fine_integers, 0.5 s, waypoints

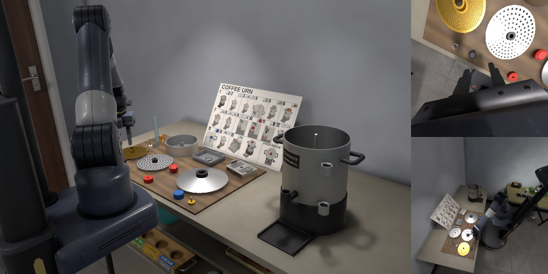R 351 374 909, 4 2 -100, 71 -70 1, 41. Base. Camera -342 -832 1460, 64 67 -38, 71 -70 -6
35059,37353,90946,-28888,-12145,-735,4104,0,0,0

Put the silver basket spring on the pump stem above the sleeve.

34508,45860,85070,-29000,-12215,-155,4104,6,1,0
